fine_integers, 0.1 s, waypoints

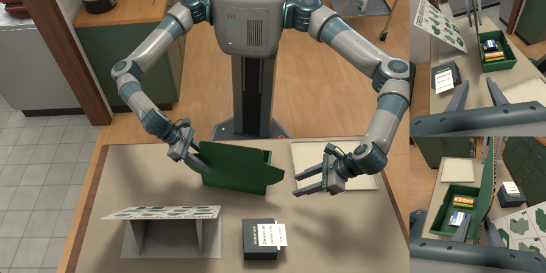R 703 -10 170, -2 64 -76, 100 3 0, 39. L 719 305 168, 2 -64 -77, -100 -3 0, 52. Base. Camera 1316 251 1138, -58 -25 -77, -28 96 -10
70326,-953,17038,-17888,-18366,-6545,3867,71918,30491,16831,18451,-17969,6774,5189,0,0,0

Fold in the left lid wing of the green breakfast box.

70355,-939,17025,-17883,-18360,-6550,0,75170,27754,16789,18446,-17974,6754,5985,-9,50,6
